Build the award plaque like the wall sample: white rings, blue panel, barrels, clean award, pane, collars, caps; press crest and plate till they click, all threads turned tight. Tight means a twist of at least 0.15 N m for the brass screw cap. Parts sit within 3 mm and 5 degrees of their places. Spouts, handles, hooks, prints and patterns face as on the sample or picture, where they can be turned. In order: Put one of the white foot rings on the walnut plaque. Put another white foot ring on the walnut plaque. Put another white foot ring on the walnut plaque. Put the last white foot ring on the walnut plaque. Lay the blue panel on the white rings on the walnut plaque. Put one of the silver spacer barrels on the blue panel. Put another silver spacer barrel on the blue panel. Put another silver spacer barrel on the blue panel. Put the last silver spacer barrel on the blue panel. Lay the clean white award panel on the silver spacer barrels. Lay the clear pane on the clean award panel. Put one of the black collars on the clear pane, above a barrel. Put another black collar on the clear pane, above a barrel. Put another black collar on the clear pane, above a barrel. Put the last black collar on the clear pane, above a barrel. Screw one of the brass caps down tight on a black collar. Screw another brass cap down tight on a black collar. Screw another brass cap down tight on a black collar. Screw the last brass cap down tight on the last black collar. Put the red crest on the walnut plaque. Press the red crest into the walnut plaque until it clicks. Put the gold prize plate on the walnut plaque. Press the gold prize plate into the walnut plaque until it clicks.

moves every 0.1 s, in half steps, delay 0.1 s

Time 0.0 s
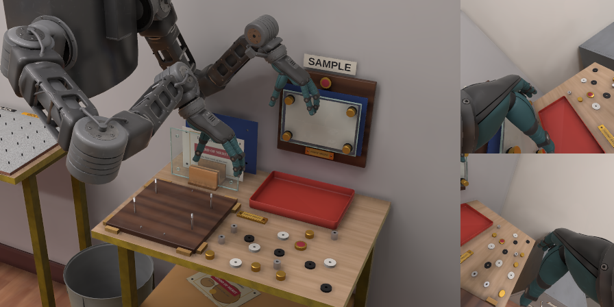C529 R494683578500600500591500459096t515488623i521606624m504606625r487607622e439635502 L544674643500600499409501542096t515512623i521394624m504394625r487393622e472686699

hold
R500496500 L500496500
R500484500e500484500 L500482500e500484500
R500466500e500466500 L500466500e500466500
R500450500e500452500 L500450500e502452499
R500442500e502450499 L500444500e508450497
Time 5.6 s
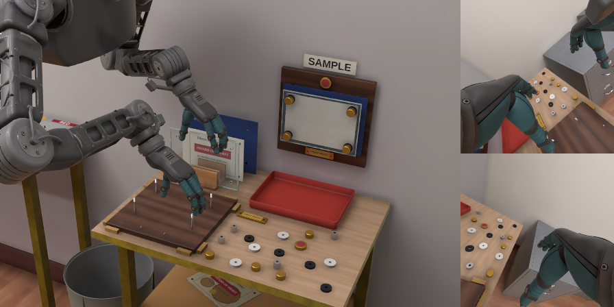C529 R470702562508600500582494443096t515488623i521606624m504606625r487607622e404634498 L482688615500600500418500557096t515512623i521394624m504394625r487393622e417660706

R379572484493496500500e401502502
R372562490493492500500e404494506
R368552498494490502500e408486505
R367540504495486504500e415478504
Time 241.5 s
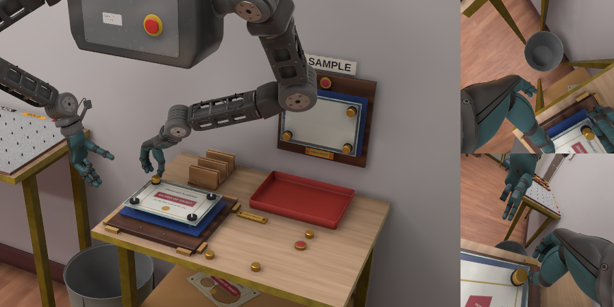C529 R446736657500600500428500569031t515524624i523570625m506570625r490540566e545652620 L410730651579549463544413479096t515512623i524394624m506394625r490459566e332621621

R473500465
R458500484
R457500503500498500500
R466498518t503507500e473500523
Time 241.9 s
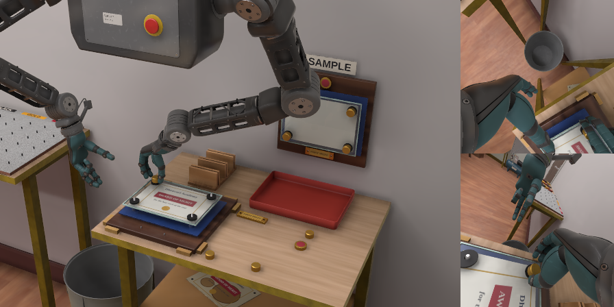C529 R444736650500600500427501569037t512518625i523570625m506570625r490540566e545654616 L410730650579549463544413479096t515512623i524394624m506394625r490459566e332621621

R479498531t503510499
R499498538501498502500t501514499
R518498537t497515498
R535500523t493511498
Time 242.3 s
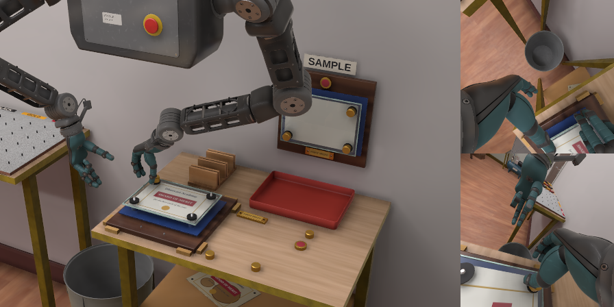C529 R439736652499600499427500568035t522520625i523570625m506570625r490540566e541653620 L410730650579549463545413479096t515512623i524394624m506394625r490459566e332621621

R543500507
R537504479t490496501
R523506465499498498500t494492502i500498500m500498500
R512506460t500489503
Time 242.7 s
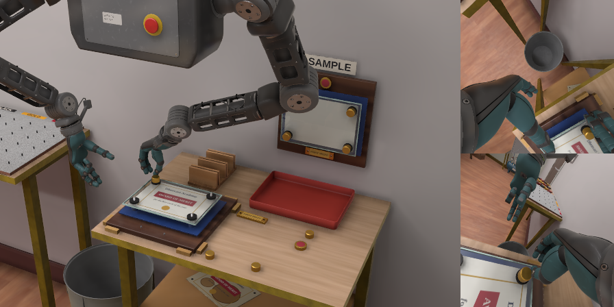C529 R445735655500600500426500568018t513537621i523570625m506570625r490540566e546652619 L410730651579549463544413479096t515512623i524394624m506394625r490459566e332621621

R504502466t504490503
R500500477t506493502
Rt503497501
Rt501500500
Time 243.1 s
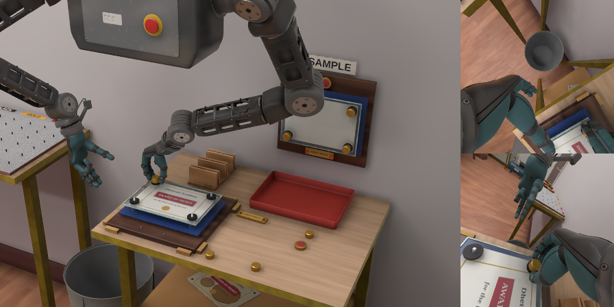C529 R447736648500600499426501567028t514525625i523568625m506568625r490540566e548652615 L410730650579549463545413479096t515512623i524394624m506394625r490459566e332621621

R501500502t500502499
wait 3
Rt500501500i500498500m500498500
Rt500509500i500495500m500495500
R498500501
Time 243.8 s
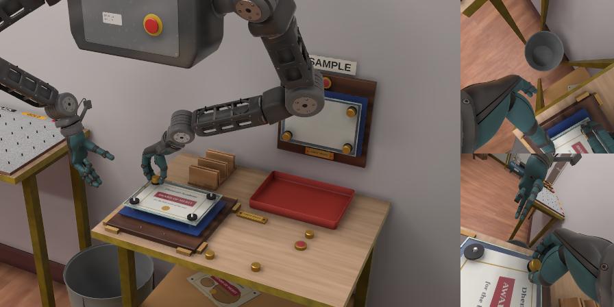C529 R447736648500600499426501567027t515526624i523568625m506568625r490540566e548652615 L410730650579549463545413479096t515512623i524394624m506394625r490459566e332621621

Rt500504500i500495500m500495500
Ri500498499m500499499
Rt502519493i499491497m499492496r500500498
Rt504534485i498485494m499485493r500500497
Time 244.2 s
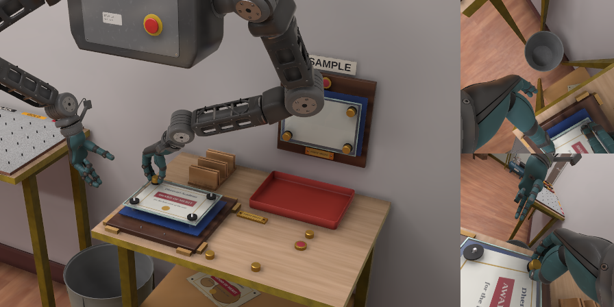C529 R447736648500600499426501567018t515530625i524563625m506563625r490540566e548652615 L410730650579549463545413479096t515512623i524394624m506394625r490459566e332621621

Rt505540478i497481492m499482491r500500497
Rt505539479r500500497
Ri497481493m500481491r500500497
Rt506538480r500500497
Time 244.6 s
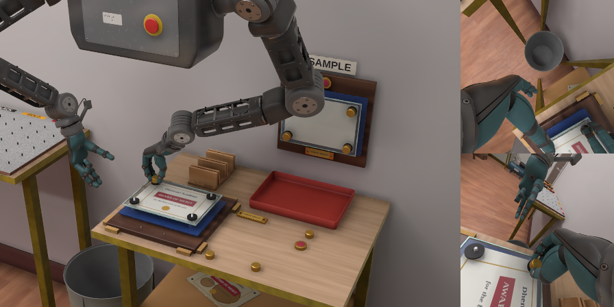C529 R447736648500600499426500567014t515533624i524562625m505563624r490540562e548652615 L410730650579549463545413479096t515512623i524394624m506394625r490459566e332621621

Rr500501497
R498498501500502500500
R497500500500512500500t505537481i496482493r500501498e494506489
R497500500500528500500t505535482m498482491r500501498
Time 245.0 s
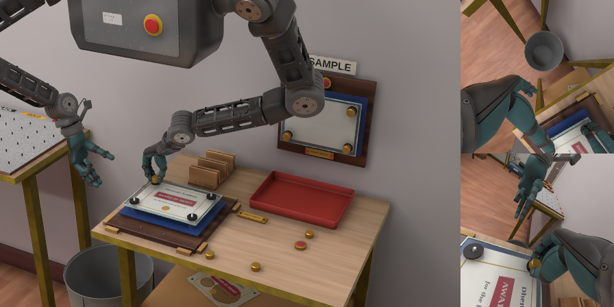C529 R447736648500600500427500568014t515533624i525562625m508563625r490541558e548652615 L410730650579549463545413479096t515512623i524394624m506394625r490459566e332621621

R497500500498550501500t505535483i496483494
R498500501497570500500t507534484i496484494m497482492r500501499e457538427
R498500501499582498500i496485494
R500500503500584497500t509532485i496486494m498483492e430534435
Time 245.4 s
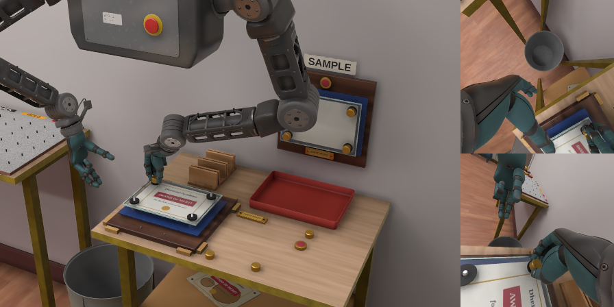C529 R447736648499600499456500590014t512533624i525561625m506563625r490543556e543657604 L410730650579549463545413479096t515512623i524394624m506394625r490459566e332621621

R500500503500574497500m500485493
R500500503499558498500m501485493
R501500502499536498500t508533484i497485494
Rt508534484i497484494
